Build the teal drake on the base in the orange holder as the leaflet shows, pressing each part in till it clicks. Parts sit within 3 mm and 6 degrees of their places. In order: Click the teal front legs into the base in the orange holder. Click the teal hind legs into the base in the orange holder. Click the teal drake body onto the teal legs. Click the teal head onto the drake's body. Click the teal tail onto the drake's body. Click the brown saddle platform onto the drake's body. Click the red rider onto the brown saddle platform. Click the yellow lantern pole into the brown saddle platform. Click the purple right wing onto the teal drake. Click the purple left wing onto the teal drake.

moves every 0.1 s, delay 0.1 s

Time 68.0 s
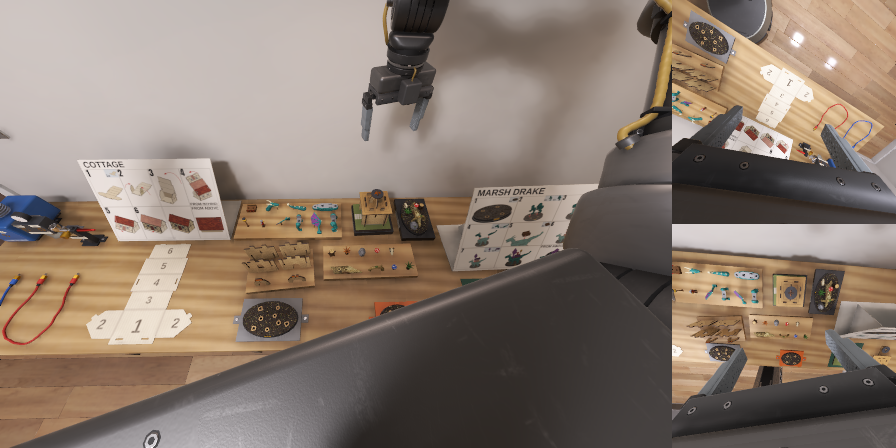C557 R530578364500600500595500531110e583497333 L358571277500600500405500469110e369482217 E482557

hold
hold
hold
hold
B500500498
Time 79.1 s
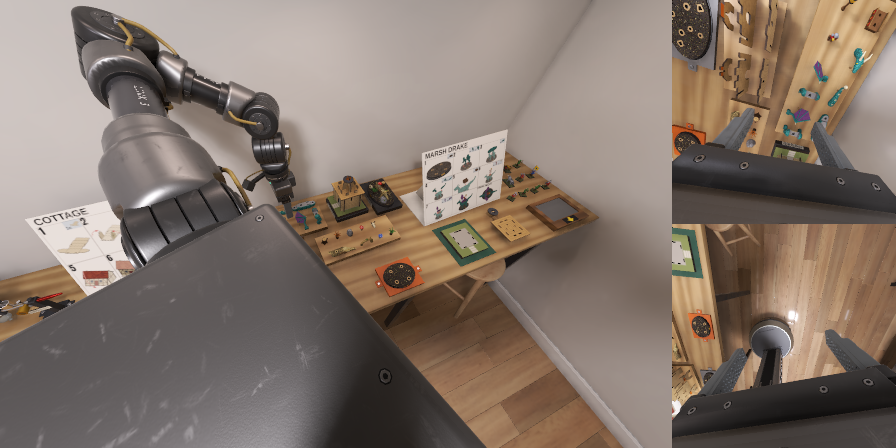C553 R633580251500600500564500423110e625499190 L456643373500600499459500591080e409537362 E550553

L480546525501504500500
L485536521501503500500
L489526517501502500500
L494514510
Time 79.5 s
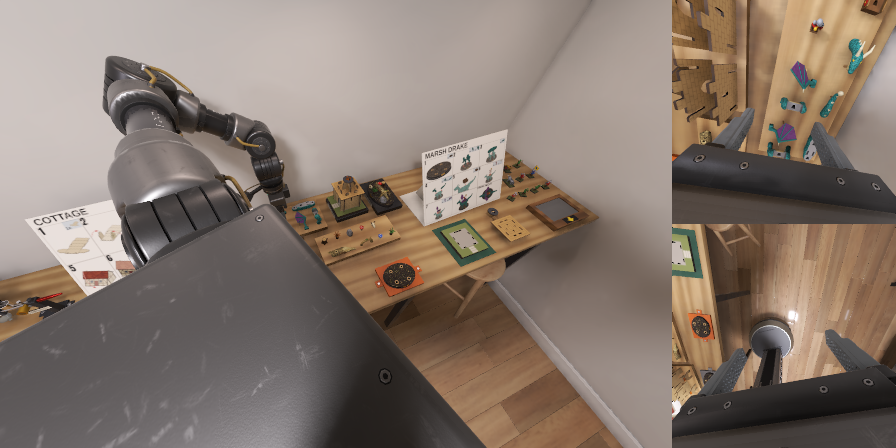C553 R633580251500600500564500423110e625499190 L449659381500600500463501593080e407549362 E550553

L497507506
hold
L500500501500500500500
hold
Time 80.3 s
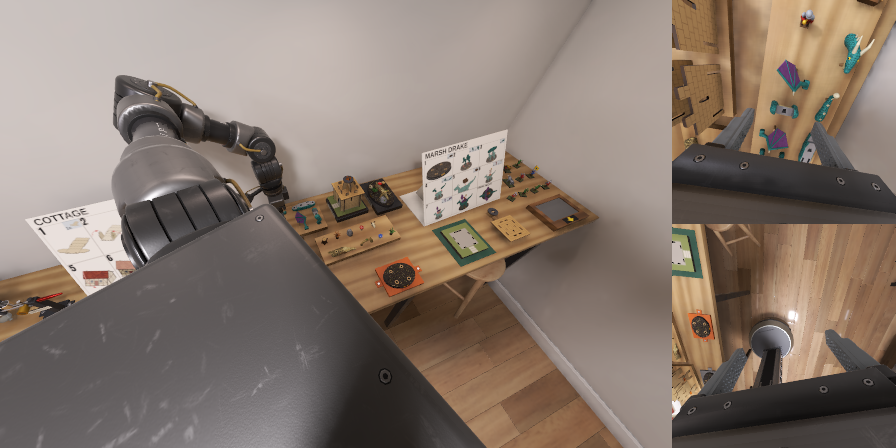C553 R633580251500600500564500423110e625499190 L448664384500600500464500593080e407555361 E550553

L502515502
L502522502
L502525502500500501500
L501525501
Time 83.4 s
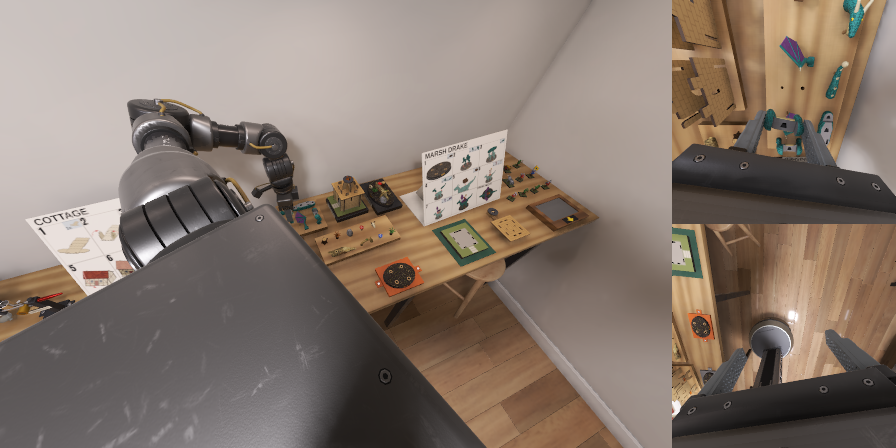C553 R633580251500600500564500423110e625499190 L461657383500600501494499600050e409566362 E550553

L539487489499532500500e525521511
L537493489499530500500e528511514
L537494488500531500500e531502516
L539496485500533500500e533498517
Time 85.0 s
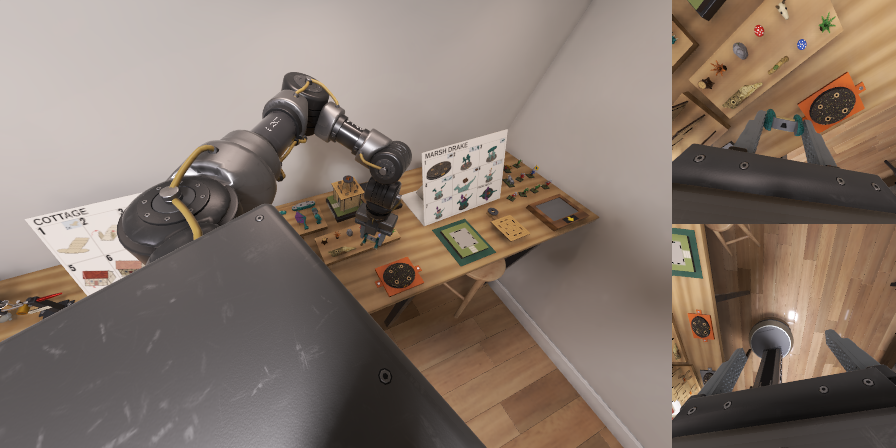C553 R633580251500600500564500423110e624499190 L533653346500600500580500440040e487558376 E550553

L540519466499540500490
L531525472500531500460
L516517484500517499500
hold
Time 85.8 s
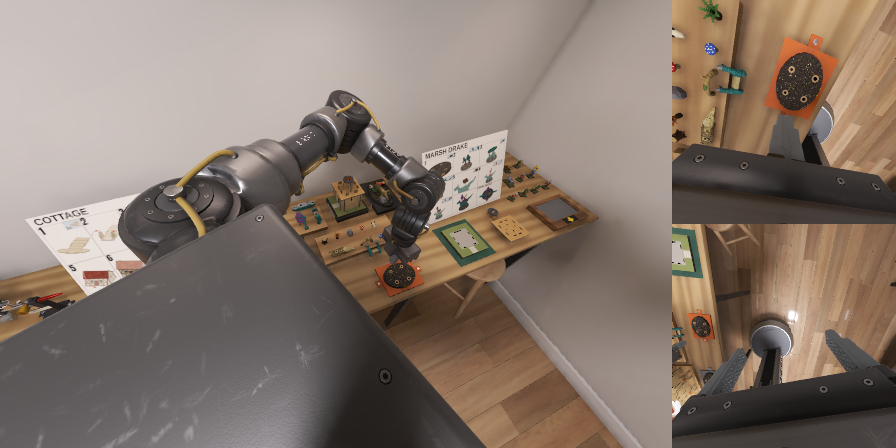C553 R633580251500600500564500423110e625499190 L545661335500600500547500412000e503564369 E550553

L501500500500499500540
L499501501501497500540
L497502504502492501540
L496503507503487501537
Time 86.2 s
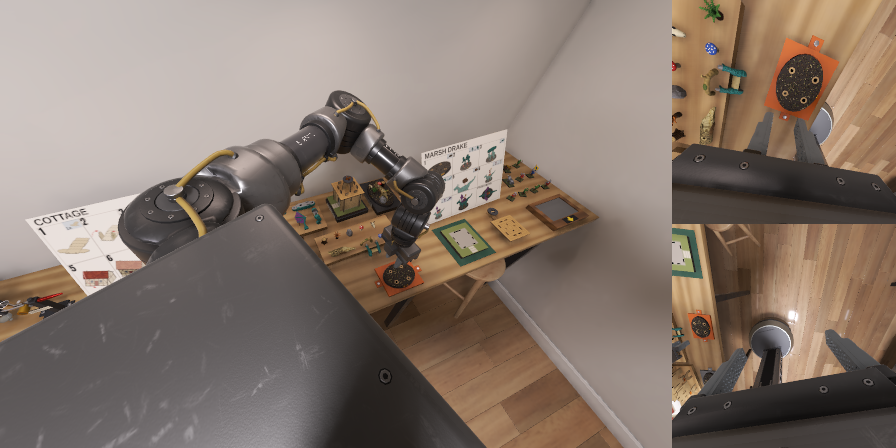C553 R633580251500600500564500423110e624499190 L545661335500600500549500413038e503564369 E550553

L496505511505480501500
L494507513506474502500
L493508515507469501500e504504497
L493509517509466500500e508499496
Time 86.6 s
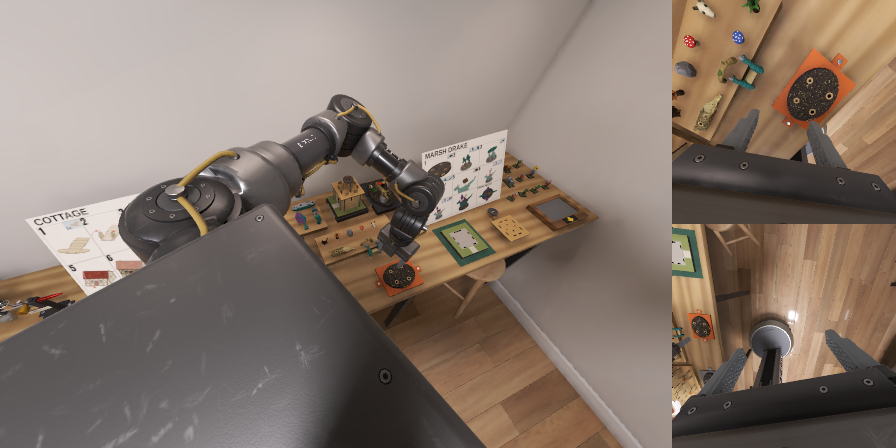C553 R633580251500600500564500423110e624499190 L543664341496600508577508436068e504566368 E550553

L492509518510465499500e508499496
L492508517510465499500e506501497
L492508517510465498500e508499496
L492509517510466497500e509500495
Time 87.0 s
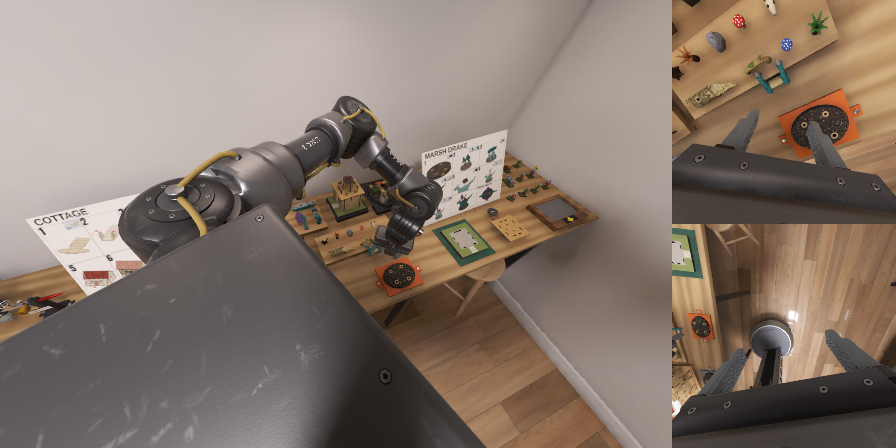C553 R633580251500600500564500423110e625499190 L540668348491598518597512481068e507566366 E550553

L493509517511467496500
L493508516511469495500
L494507514510473495500e503507497
L494506512508478496500e507500496
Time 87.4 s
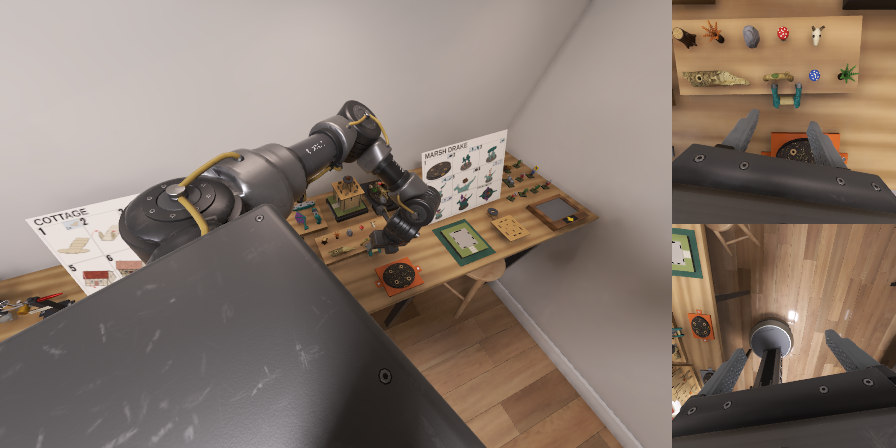C553 R633580251500600500564500423110e624499190 L537671354487595528597506525068e508568365 E550553

L496504508505485497500e508496496
L498502504503491498500e503500498
L499501502502495499500e501502499
hold
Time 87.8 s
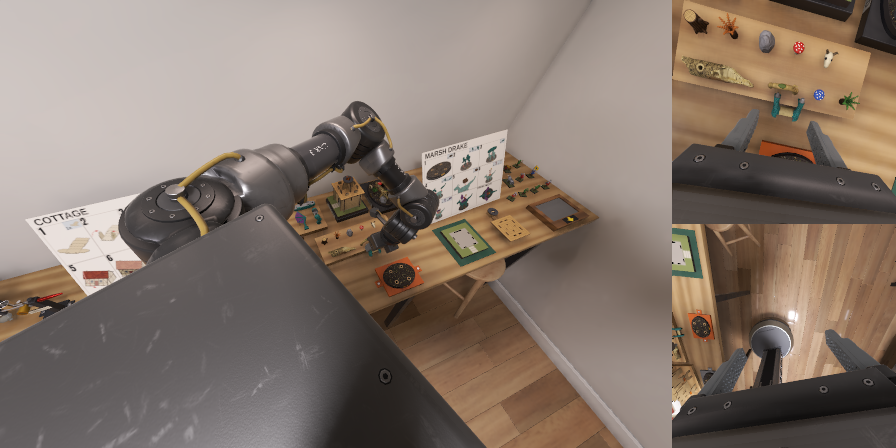C553 R633580251500600500564500423110e624499190 L536672357486594531592501540068e510568364 E550553

hold
hold
hold
L500502500
L500505501499501500500
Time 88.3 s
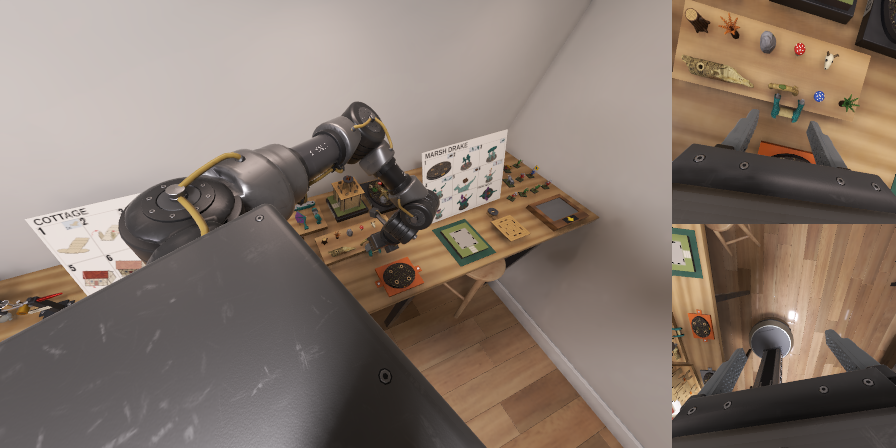C553 R633580251500600500564500423110e624499190 L536672357486594531592501540068e510568364 E550553

L501511502
L501517503498501499500
L501523503
L501525504498501499500
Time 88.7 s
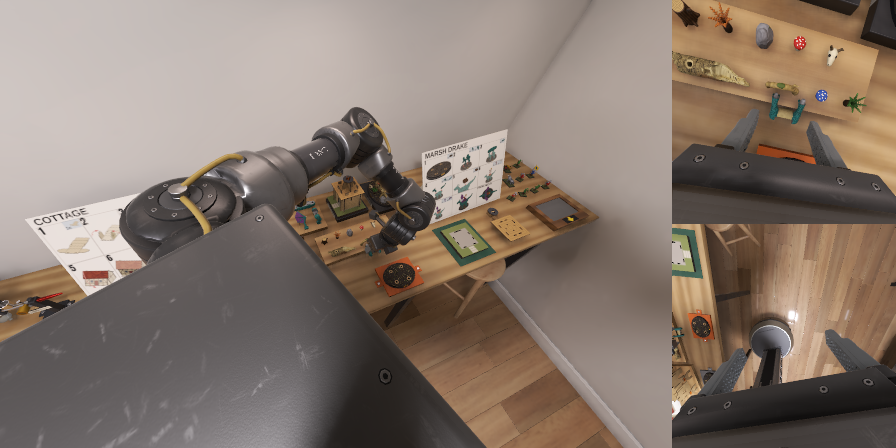C553 R633580251500600500564500423110e624499190 L536679358487595529592501539068e509572364 E550553

L501524502499501499500
L500520501
L500514500
L500508500
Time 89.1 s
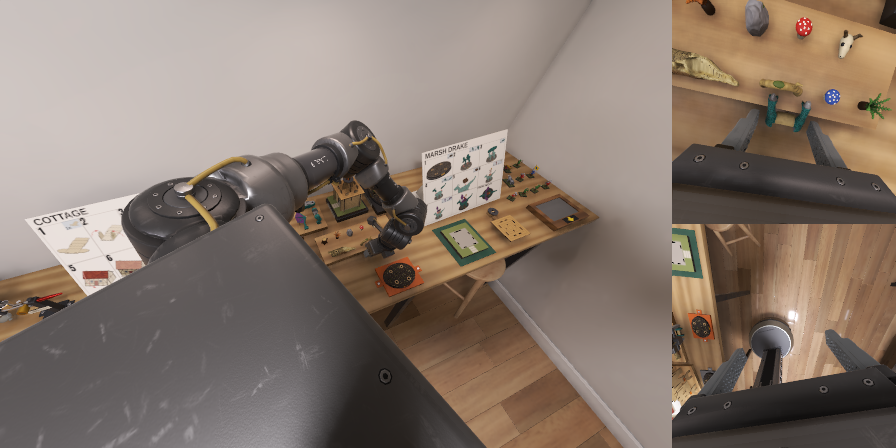C553 R633580251500600500564500423110e624499190 L536687358487595528592501538068e509578362 E550553

hold
L500501499
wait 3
L500500500500500500460
L500500500500500500460
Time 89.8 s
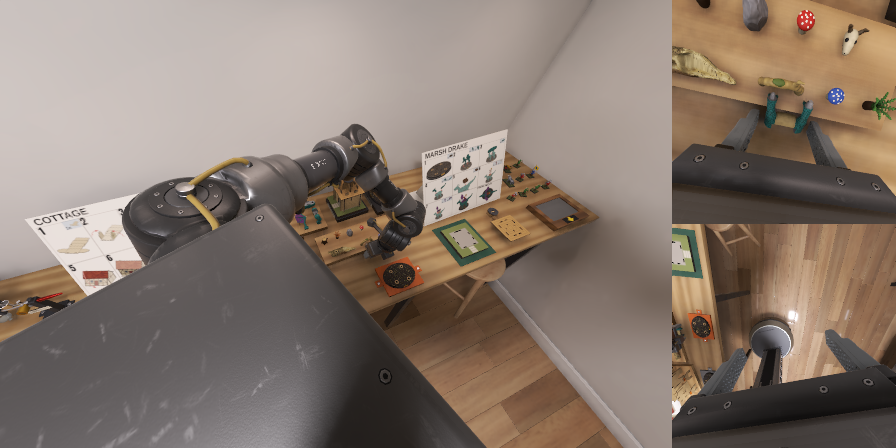C553 R633580251500600500564500423110e624499190 L537688358488595528592501538068e509579362 E550553

L500500500500500500460
L500500500500500500460
L500500500500500500490
L500500500500500500490
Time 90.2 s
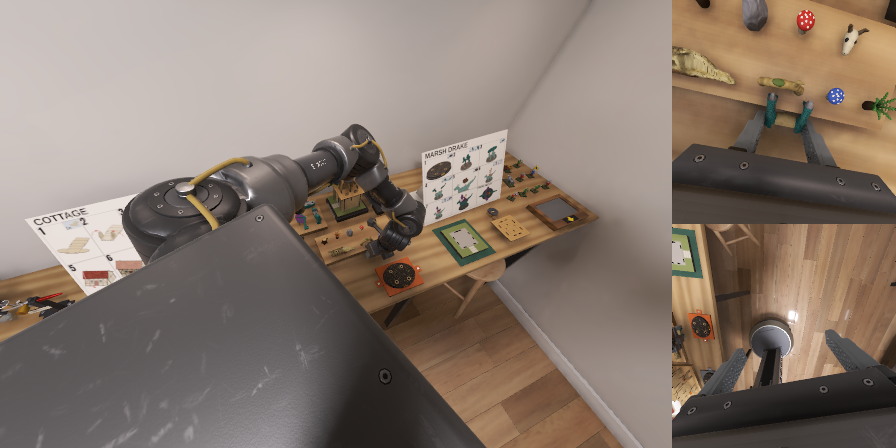C553 R633580251500600500564500423110e624499190 L537688358488595528592501538050e509579362 E550553

L500500500500500500490
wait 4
L500497500
L499494499500501500500
L499488498499503501500
L498484496498506502500
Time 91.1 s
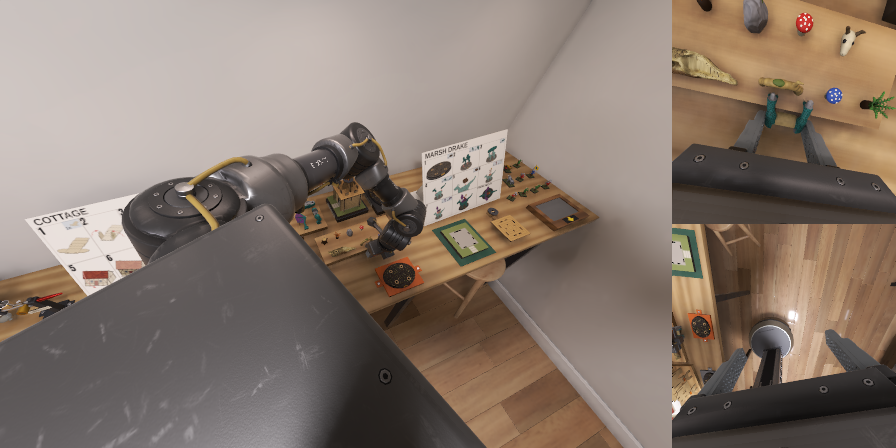C553 R633580251500600500564500423110e624499190 L536686358488595528593501537050e508577362 E550553

L497481491496512504500
L494483486495518507500e505483502
L493487481493525509500e508485499
L492491477491530511500e508489498
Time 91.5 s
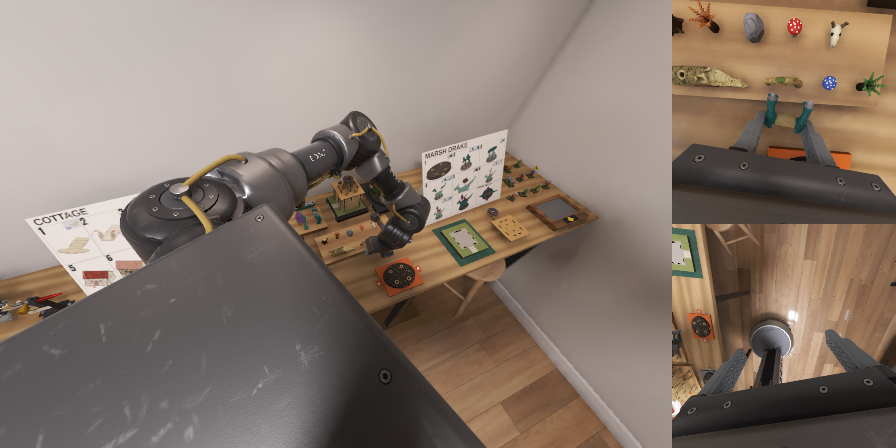C553 R633580251500600500564500423110e625499190 L535679353486596525599511513050e510571363 E550553

L491496476490533511500e508493497
L490498476489534511500
L490499476488535510500
L490500475488535509500e499506499
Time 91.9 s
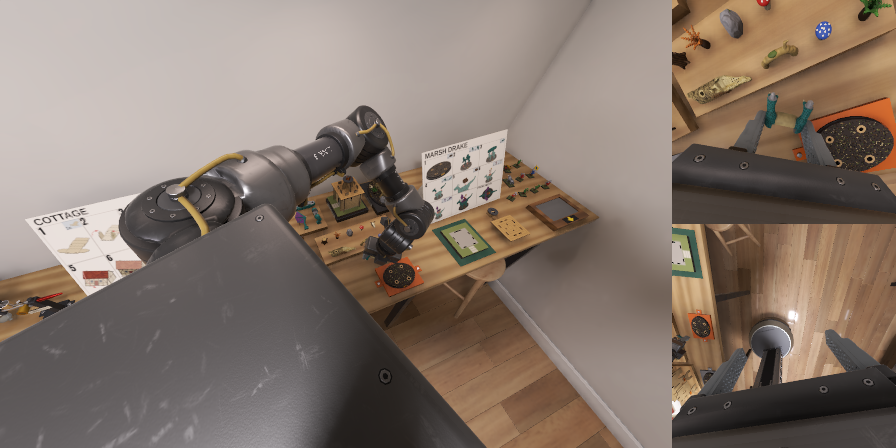C553 R633580251500600500564500423110e624499190 L531678343482597518591523465050e513569362 E550553

L490501475488535508500
L490500475488535508500
L490500476487536507500
L491500475487535507500
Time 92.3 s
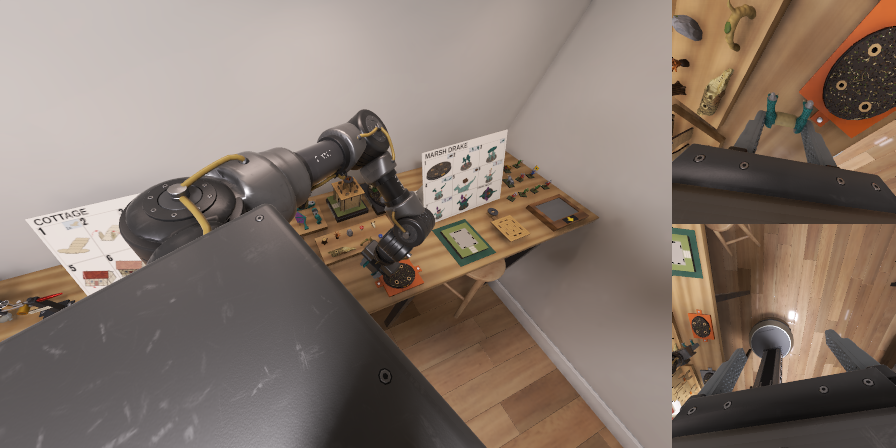C553 R633580251500600500564500423110e625499190 L527678333479597511560522423050e514571361 E550553

L491501475486535506500
L491502475486534505500e500510497
L490506478487531504500e498514497
L492510481489526503500e501514495
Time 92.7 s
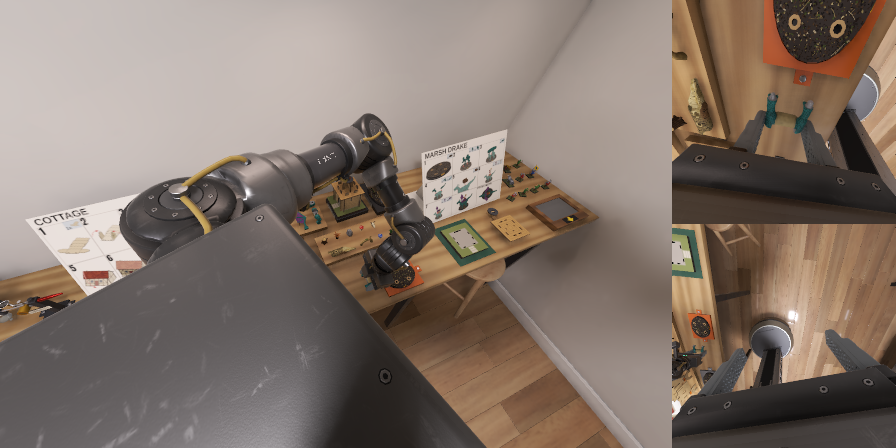C553 R633580251500600500564500423110e624499190 L523679324475597504516508402050e514574360 E550553

L494514486492519502500
L496517490495512501500
L498516495498506500500
L499514497499502500500
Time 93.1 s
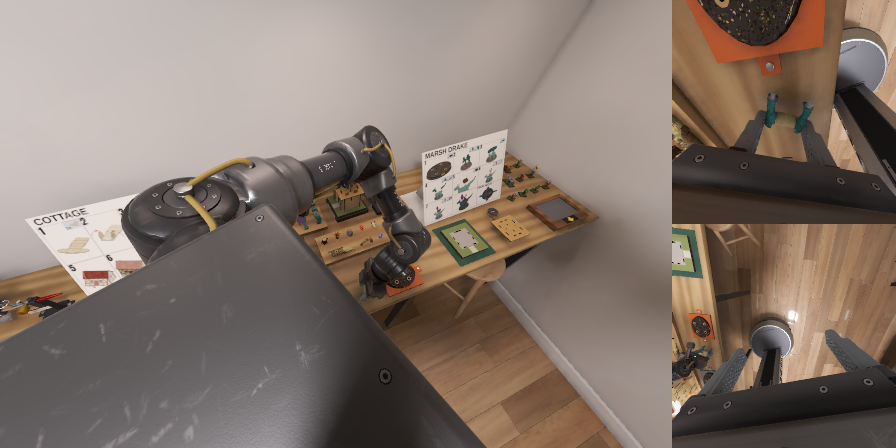C553 R633580251500600500564500423110e624499190 L521684319474596501497501400050e515577358 E550553

L500509499
L500505500e496508499
hold
hold
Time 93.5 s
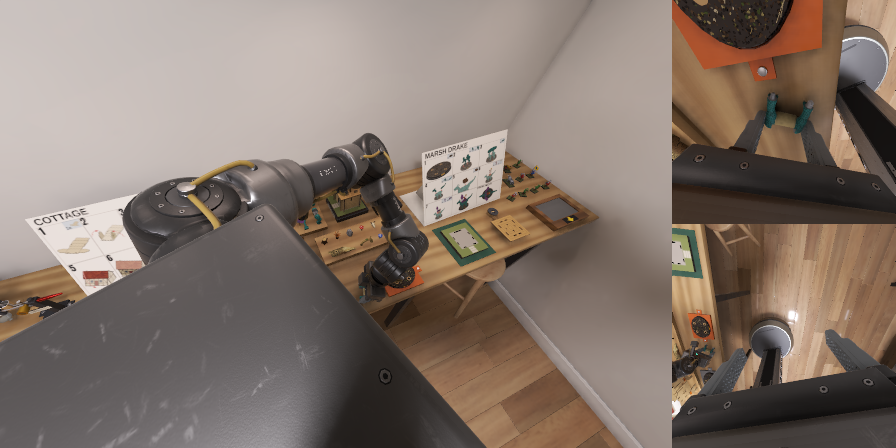C553 R633580251500600500564500423110e625499190 L521688319473596501496500400050e514582357 E550553

L500500500
hold
hold
L500500500500500500518
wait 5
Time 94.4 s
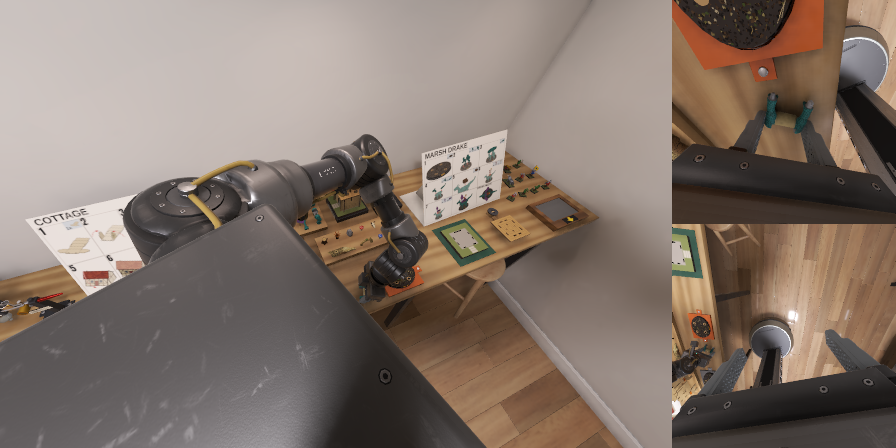C553 R633580251500600500564500423110e625499190 L521688319474596501496500400057e514582357 E550553

hold
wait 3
L500500500500500499500
L500500500500500497500
L500499500500500494500
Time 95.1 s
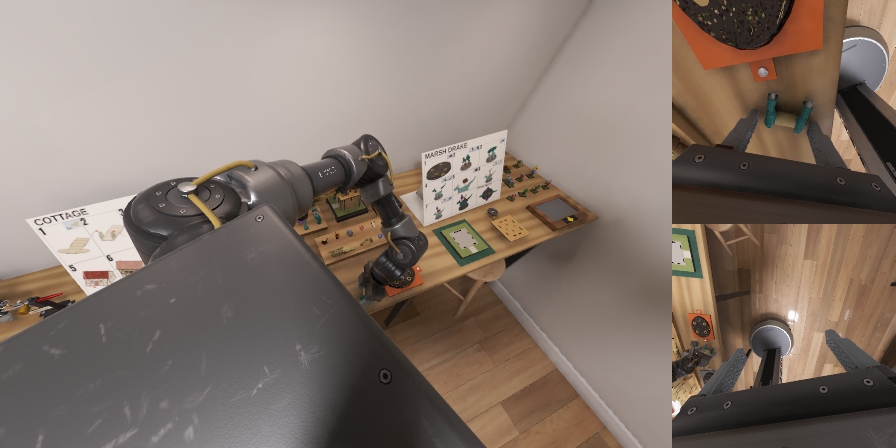C553 R633580251500600500564500423110e624499190 L522688319474597501496500400068e513582357 E550553

L500499500500500490500
L500500500499500484500
L500500499499500479500
L501499499499500475500
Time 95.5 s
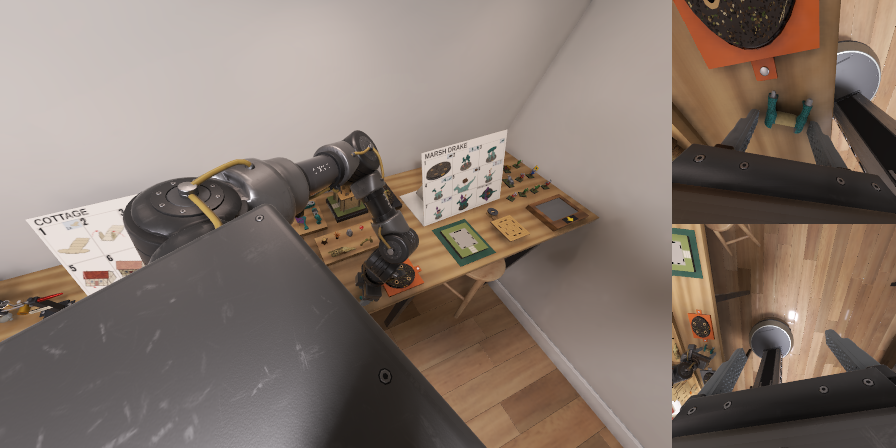C553 R633580251500600500564500423110e624499190 L522688319491600500496500400068e503582364 E550553

L502498499499500473500
L502497499498500472500
L502497499498500471500
L501497500499500471500e399529498
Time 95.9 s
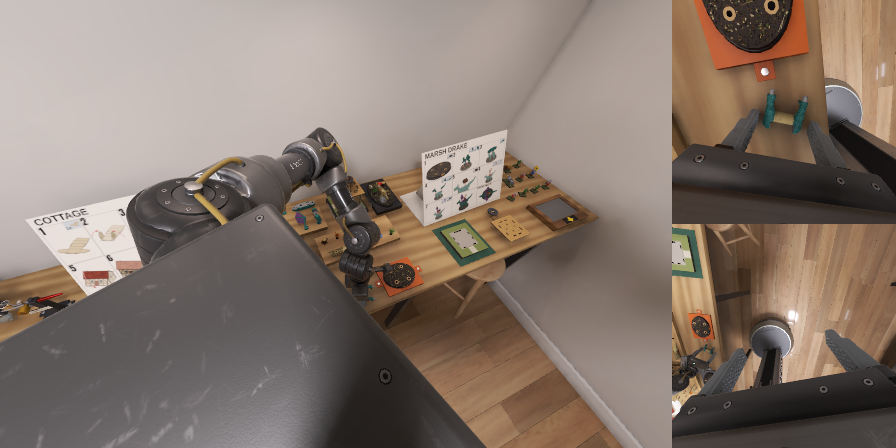C553 R633580251500600500564500423110e624499190 L523688318522598499496499400068e484586370 E550553

L501497502500500471500e402534484
L500497503500500471500
L501497504500499470500
L502498503500500471500
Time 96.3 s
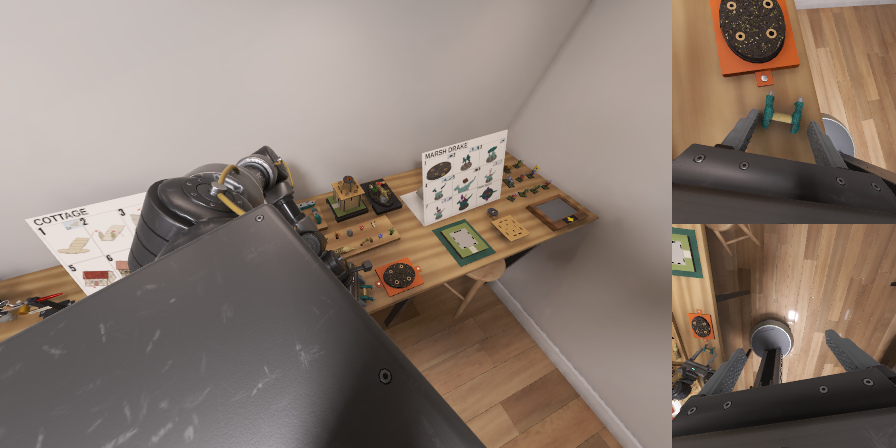C553 R633580251500600500564500423110e625499190 L523686318560580497496499400068e445599364 E550553

L502500502500500474500
L501500501500500479500
L500500499500500484500
L500500499500500489500
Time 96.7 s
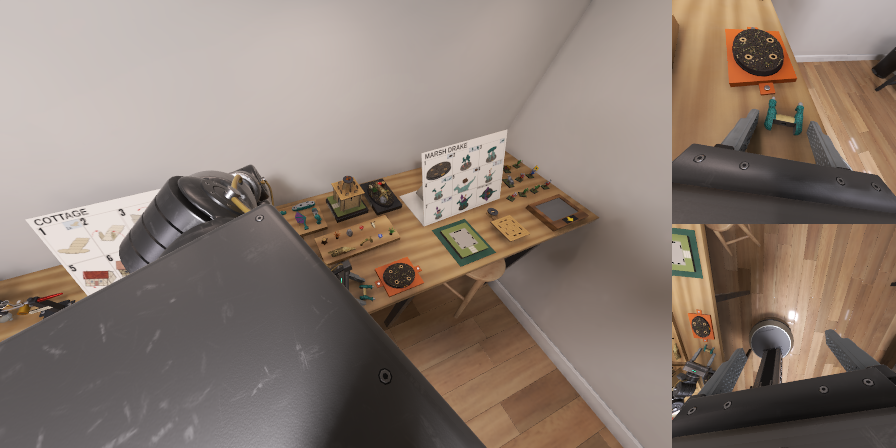C553 R633580251500600500564500423110e624499190 L523686319582557497497500400068e438606357 E550553

L500500499500500494500
hold
L501500500
hold
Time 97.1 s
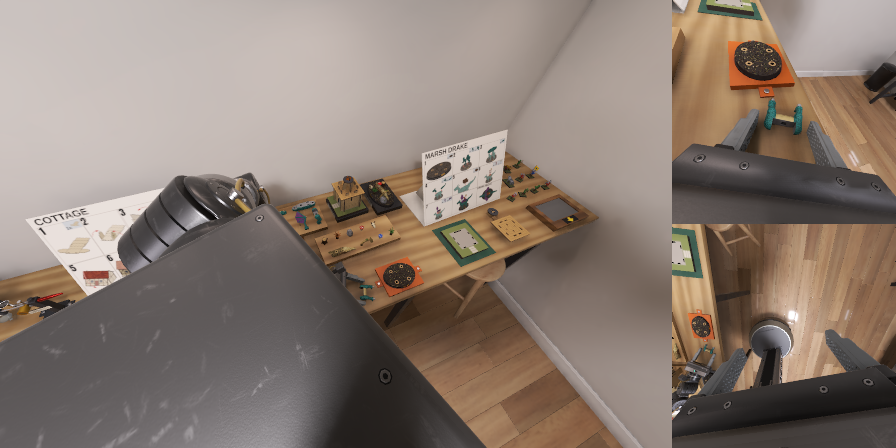C553 R633580251500600500564500423110e625499190 L523686319586550497497500400068e437607356 E550553

hold
hold
L501500500
L502500500
L502500500
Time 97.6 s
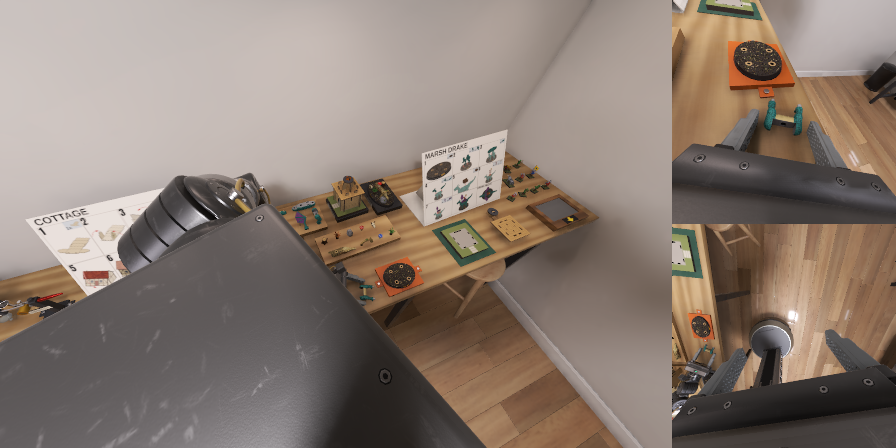C553 R633580251500600500564500423110e625499190 L524686319586551497497500400068e438607356 E550553

hold
L501500500
hold
hold
L500500500500500500460
L500500500500500500460
L500500500500500500460
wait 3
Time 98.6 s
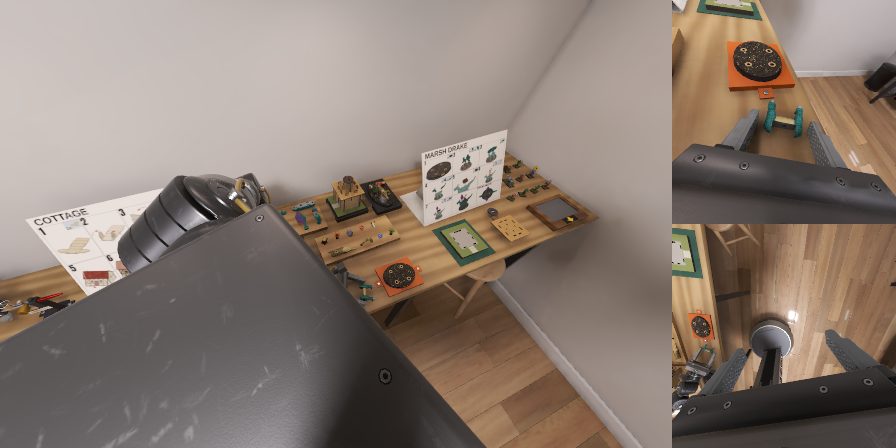C553 R633580251500600500564500423110e625499190 L524687319586551497497500400068e438608356 E550553

hold
L500500499500500500460
L500500499500500500490
L500500500500500500490
